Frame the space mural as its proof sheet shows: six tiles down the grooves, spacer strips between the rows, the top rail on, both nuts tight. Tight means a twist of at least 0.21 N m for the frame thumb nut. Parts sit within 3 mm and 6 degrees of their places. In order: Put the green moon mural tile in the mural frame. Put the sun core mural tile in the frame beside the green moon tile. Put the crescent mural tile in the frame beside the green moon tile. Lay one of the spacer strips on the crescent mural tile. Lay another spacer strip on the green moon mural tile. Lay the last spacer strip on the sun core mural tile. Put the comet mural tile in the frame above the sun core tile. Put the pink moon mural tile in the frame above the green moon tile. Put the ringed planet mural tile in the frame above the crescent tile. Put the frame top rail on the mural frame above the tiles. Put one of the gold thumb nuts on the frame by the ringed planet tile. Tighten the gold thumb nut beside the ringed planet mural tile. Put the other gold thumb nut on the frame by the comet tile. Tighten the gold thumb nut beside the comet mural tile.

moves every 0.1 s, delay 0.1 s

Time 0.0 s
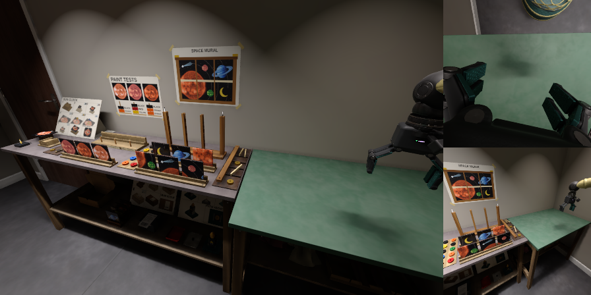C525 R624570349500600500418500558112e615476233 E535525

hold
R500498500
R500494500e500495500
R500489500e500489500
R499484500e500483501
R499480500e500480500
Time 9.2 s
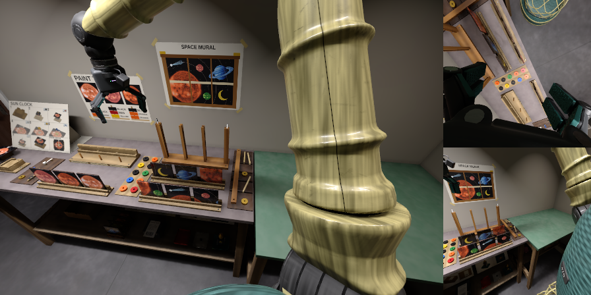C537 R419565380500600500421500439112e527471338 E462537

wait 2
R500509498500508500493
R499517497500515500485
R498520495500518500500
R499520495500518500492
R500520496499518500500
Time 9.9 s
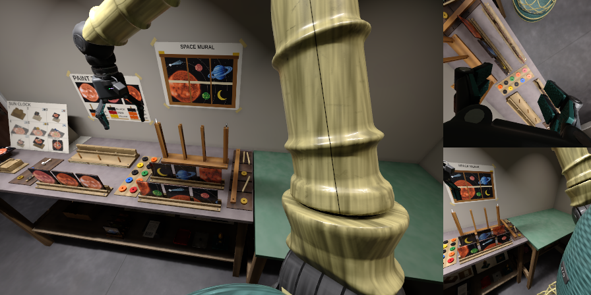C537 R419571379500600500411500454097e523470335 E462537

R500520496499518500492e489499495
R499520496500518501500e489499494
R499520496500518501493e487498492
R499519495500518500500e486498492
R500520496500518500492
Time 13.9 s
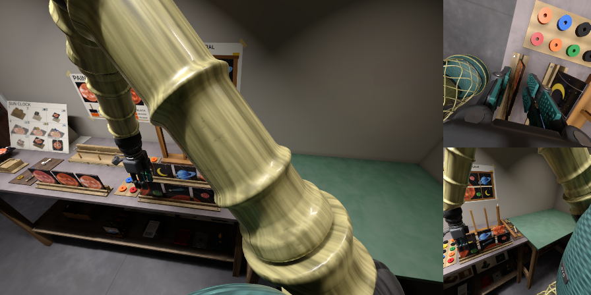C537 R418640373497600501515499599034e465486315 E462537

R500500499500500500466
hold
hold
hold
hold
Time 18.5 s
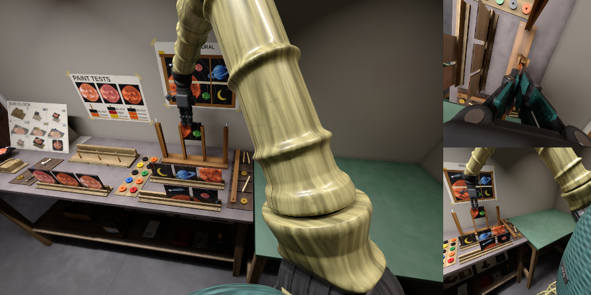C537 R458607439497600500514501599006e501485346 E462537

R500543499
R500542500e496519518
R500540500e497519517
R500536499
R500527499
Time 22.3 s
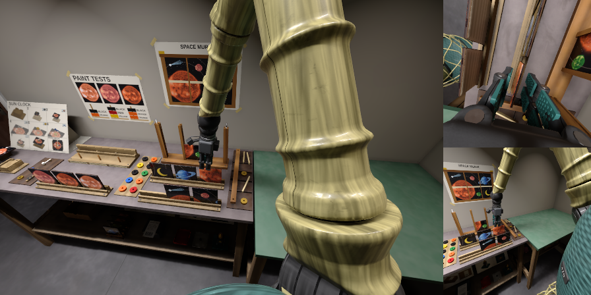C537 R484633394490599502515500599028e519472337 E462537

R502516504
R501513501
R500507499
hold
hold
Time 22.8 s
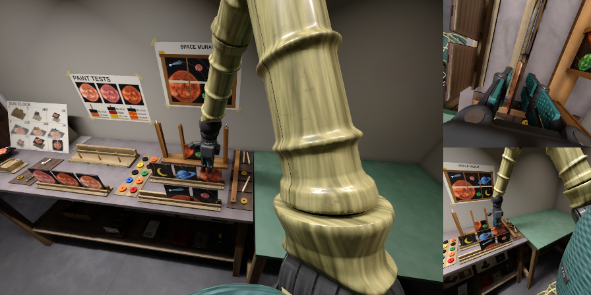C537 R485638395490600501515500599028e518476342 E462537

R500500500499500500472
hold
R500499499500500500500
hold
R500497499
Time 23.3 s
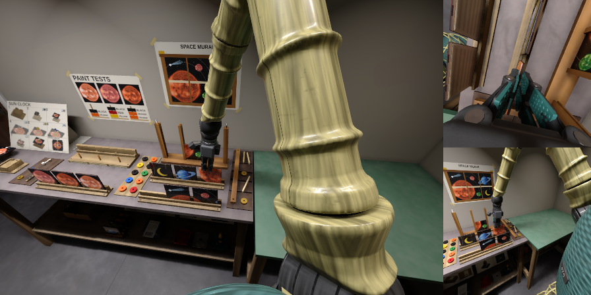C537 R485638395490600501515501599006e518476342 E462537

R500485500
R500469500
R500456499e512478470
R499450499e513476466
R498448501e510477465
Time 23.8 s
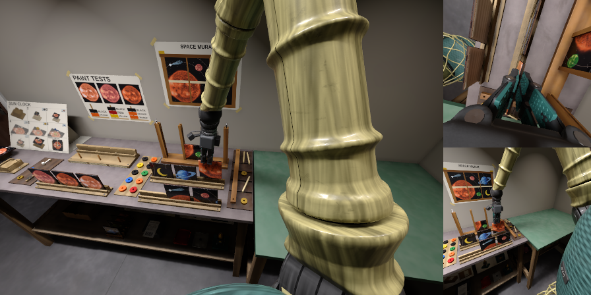C537 R485621395490599501515501599006e523467330 E462537

R495449503e507481467
R486453508e501487474
R477457514
R468466519
R462474522
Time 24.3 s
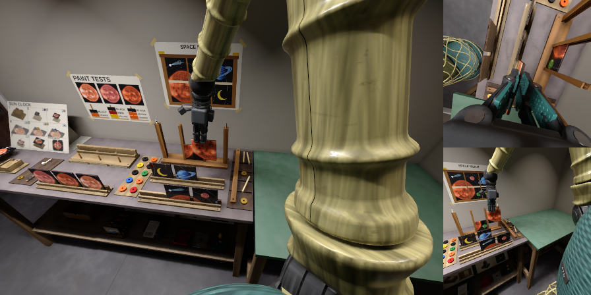C537 R475597401490600501515501599006e521461318 E462537

R459479524e478507506
R459480524501500500500e478509509
R459481524
R459481524
R459481523
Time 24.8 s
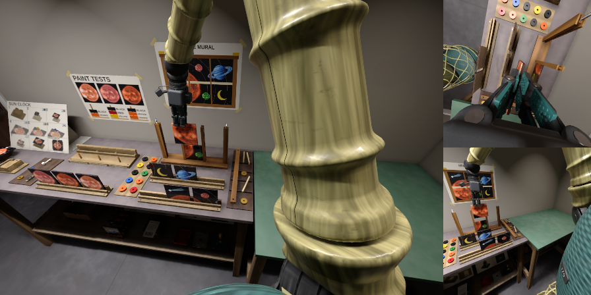C537 R453586414491600501515501599006e507466322 E462537

R459481523501500501500
R459481525e479516514
R461482527e480518517
R470486534e482522523
R480490541e487525528
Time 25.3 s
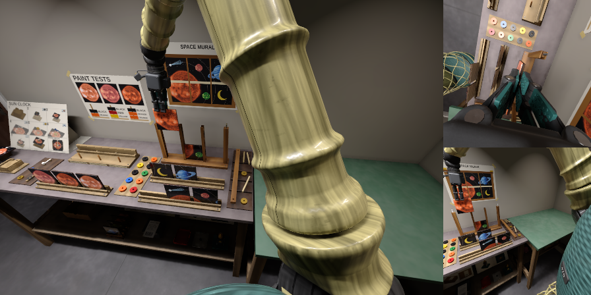C537 R432576429490600501514500599006e495476331 E462537

R492495540e494523528
R501499533e499517522
R503500517e500509512
Re501502503
R500498499
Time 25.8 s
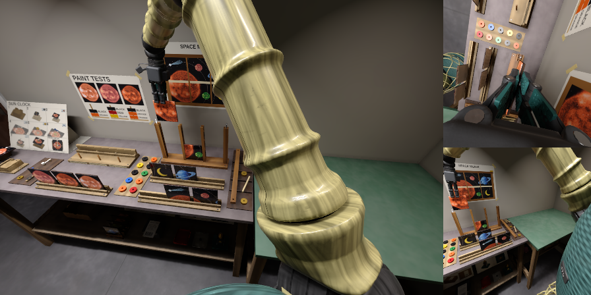C537 R430576442490599501514500599006e493484341 E462537

hold
R501501500
R501506498501500499500
R501509496
R501509497
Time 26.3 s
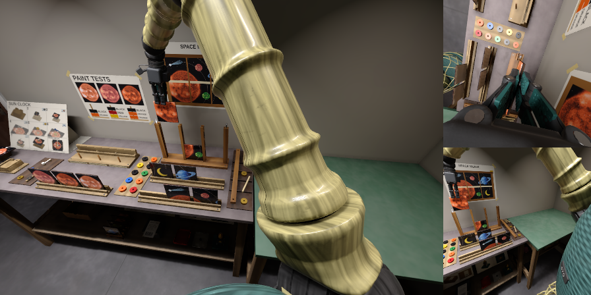C537 R430578442490600502514499599006e493484340 E462537

R501510499
R501515500
R500519500
R500528499
R500536499
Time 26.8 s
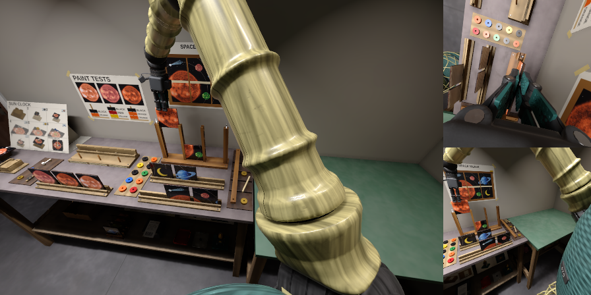C537 R431588442490600503514499599006e491487342 E462537

R500541499
R500541499500500500500e495513511
R500541499e495514512
R500542498e494515512
R499542498e493517512
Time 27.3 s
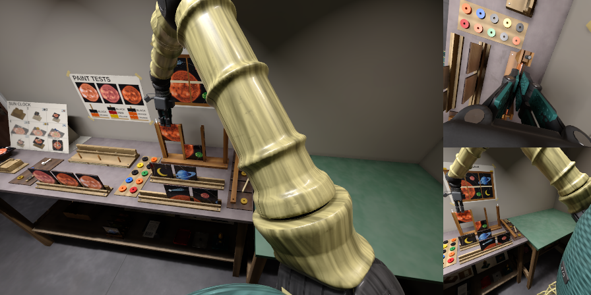C537 R431611442490599503514498599007e488494348 E462537

R499542498e493518512
R500539498500500500500e493517511
R500534498e494515510
R499525498e496512507
R499517498e497508505
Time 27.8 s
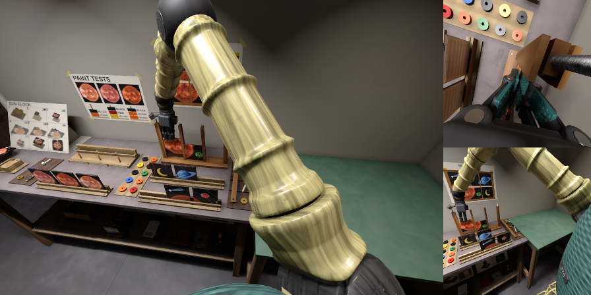C537 R431630442490599504514498599006e485502353 E462537

R499512498e498506504
R499510498e498505503
R499507498e499504501
Re500501500
hold
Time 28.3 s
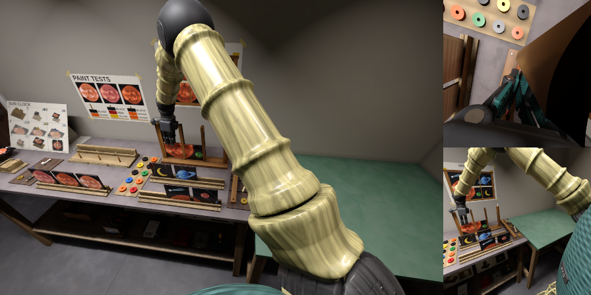C537 R431636442490599504514498599006e484505355 E462537

hold
R500499498500500500515
hold
hold
R499499499
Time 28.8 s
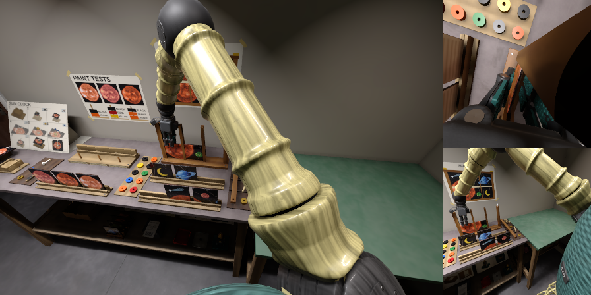C537 R431636442490599504514498599022e484505356 E462537

R499497499
R499486496
R499476490
R496480474
R493491459
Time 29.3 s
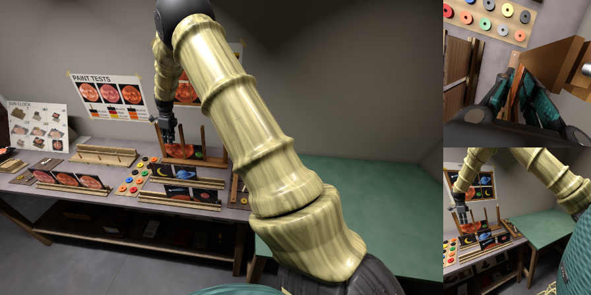C537 R430629436490599504514498599022e484499350 E462537

R491498453500500499500e494478473
R491501453500500498506e492482474
R491505453498501497500e485488474
R489509455497501496504e480493475
R489510463498501496500
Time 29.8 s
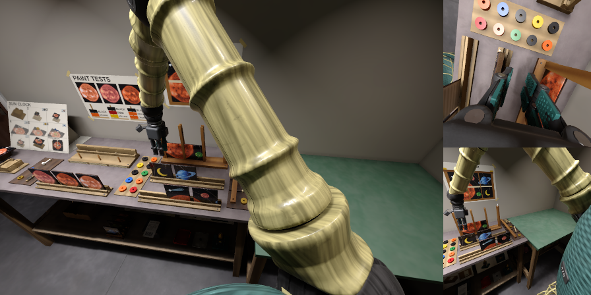C537 R426630413493600503515498599029e479491338 E462537

R492508472498501497500
R496504485
R499501495
hold
hold
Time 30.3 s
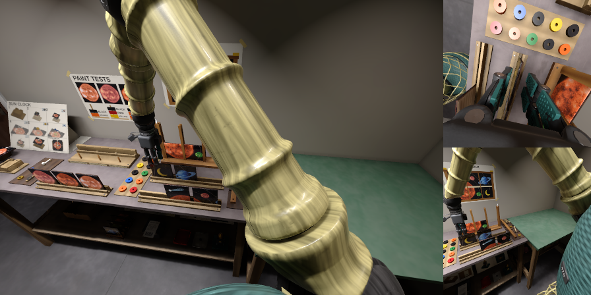C537 R423633403497600501516499599030e473490331 E462537

hold
R500507500500499500500
R499514500500498499500
R499516500
R499513499
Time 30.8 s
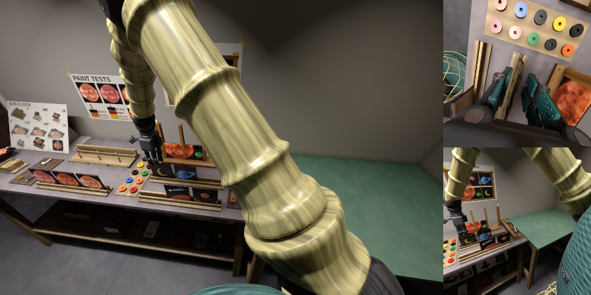C537 R422637403498600501514500599030e472492332 E462537

R501507499
hold
R500499500
R499499499500500500470
hold
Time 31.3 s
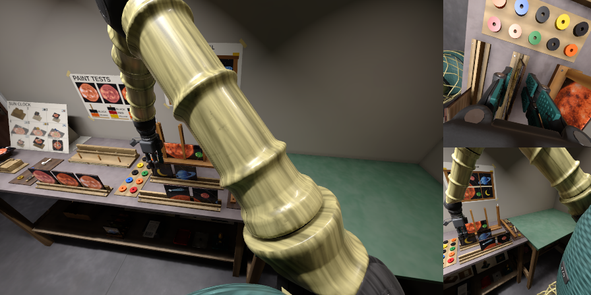C537 R423639403498600501514500599024e470494333 E462537

R500500500
hold
R500498500
R500485500
R500469500
R500456499e514478486
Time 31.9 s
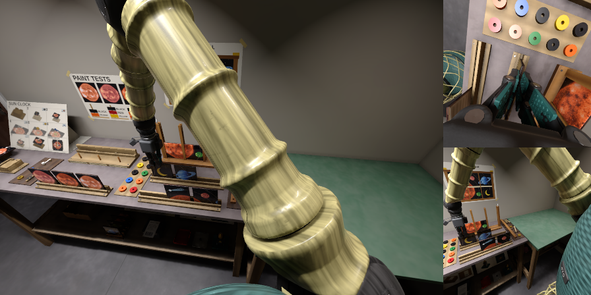C537 R423637403498600501514500599006e471492332 E462537

R500450499e516476483
R502448501
R506450502
R514452503
R524457506
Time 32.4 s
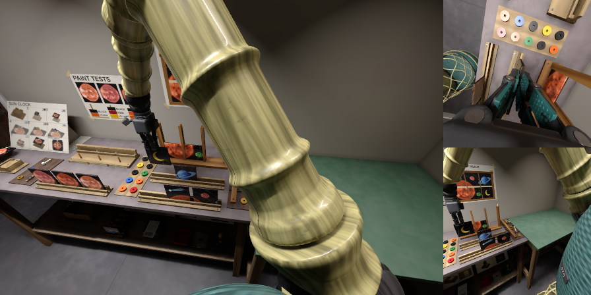C537 R424608403498600501514499599006e482478321 E462537

R535466509
R542474511e533483500
R544479511500500500500
R545480512
R546480511
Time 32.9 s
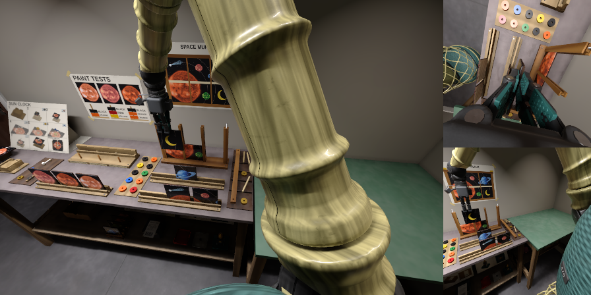C537 R445592409497600501514499599006e499468320 E462537

R546480512
R546480512e532490500
R546480512
R545480512500501500500
R543481515
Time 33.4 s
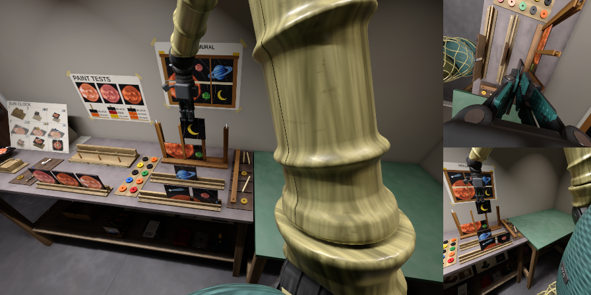C537 R471582415497600501514500599006e516463319 E462537

R537485525
R530490535e517507521
R518496537
R508500531
R501500517
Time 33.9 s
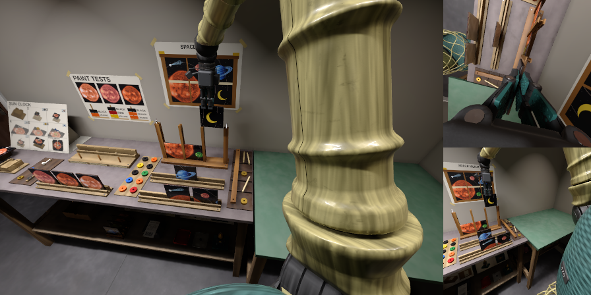C537 R487576431497600500515500599006e523466329 E462537

hold
hold
hold
R501505500500499500500
R501510501499498499500
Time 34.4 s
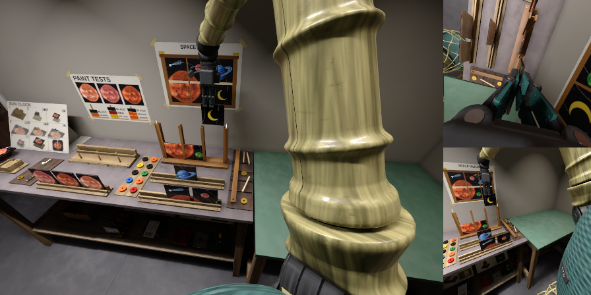C537 R487576434497600501515499599006e523467330 E462537

R500511501
R499511500
R499517499
R500524499
R500533499e500510514
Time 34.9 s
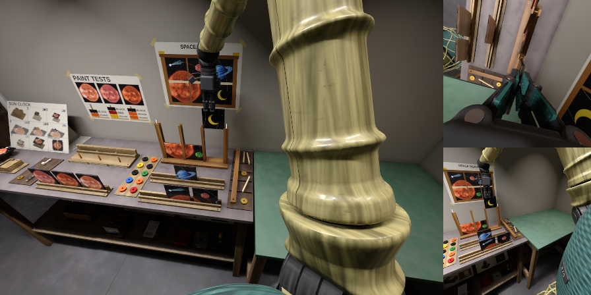C537 R487583435498600500513500599006e522469333 E462537

R499539499
R500542499
R500543499
R500543499
R500542499
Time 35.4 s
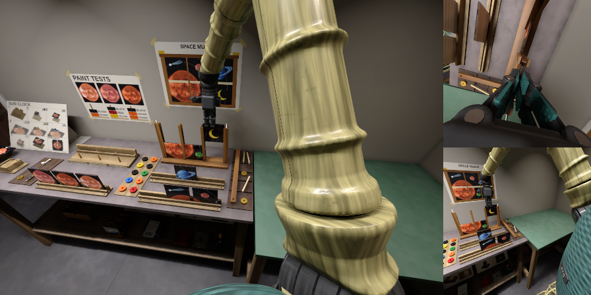C537 R487607435498600501514499599006e518477344 E462537

R500543499e498518522
R500542499e499518521
R500539498e496518519
R500534498e495517516
R499525498e496513512
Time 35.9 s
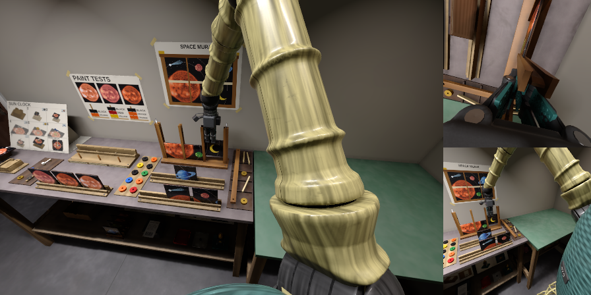C537 R487628434498600500513500599006e516486353 E462537

R499516499e498509508
R500507499e499504504
Re500501501
hold
hold
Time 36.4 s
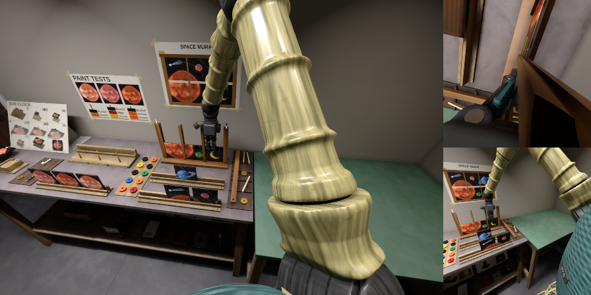C537 R487637434498600500513500599006e515490357 E462537

R499499498500500500515
hold
R500498499
hold
R499492498
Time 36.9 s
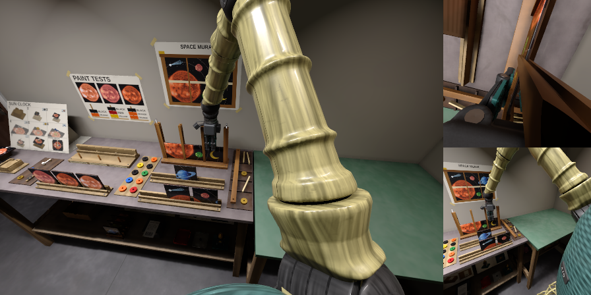C537 R487636434498600500513500599022e515490357 E462537

R498480493
R497476480
R494484461
R496495455500499500500
R501502460500497500500
